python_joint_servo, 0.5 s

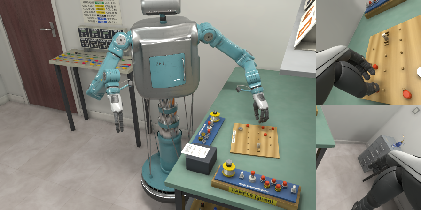R joints 31 35 -13 118 31 -96 26, 492 -283 1021, 0 0 -100, 100 0 0, 96, tips 15 -12 123, 21 106 124, 4 106 125. L joints -7 52 3 113 32 -63 34, 419 432 891, 0 0 -100, -97 -24 0, 18, tips 15 -30 125, 24 -64 125, 6 -63 126. Torso joints 369. Base. Camera 1696 -190 1778, -87 6 -49, 12 99 -7
right.servo_j([0.539, 0.609, -0.228, 2.068, 0.534, -1.682, 0.454])
right.gripper.move(0.096)
right.move_thumb(0.015, -0.012, 0.123)
right.move_index(0.021, 0.106, 0.124)
right.move_middle(0.004, 0.106, 0.125)
left.servo_j([-0.123, 0.908, 0.044, 1.969, 0.551, -1.096, 0.599])
left.gripper.move(0.018)
left.move_thumb(0.015, -0.030, 0.125)
left.move_index(0.024, -0.064, 0.125)
left.move_middle(0.006, -0.063, 0.126)
torso.move(0.369)
base.move(0.000, 0.000, 0.000)

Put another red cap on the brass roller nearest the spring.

right.servo_j([0.539, 0.609, -0.229, 2.067, 0.533, -1.682, 0.454])
left.servo_j([-0.153, 0.913, 0.066, 1.881, 0.580, -1.010, 0.551])
